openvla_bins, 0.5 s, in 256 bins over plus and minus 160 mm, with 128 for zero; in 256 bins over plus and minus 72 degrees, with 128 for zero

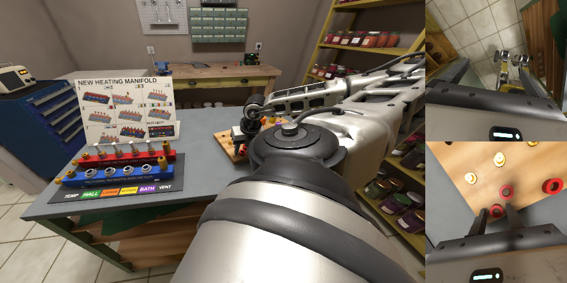R 121 39 572, -3 67 74, 99 -9 11, 42. L -359 206 -85, 0 78 62, 47 -55 69, 110. Base. Head -62 38. Camera 428, 0 -78 -62

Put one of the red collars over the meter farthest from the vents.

128 129 129 128 128 128 96 128 128 128 128 128 128 255 128 128 128 128 128
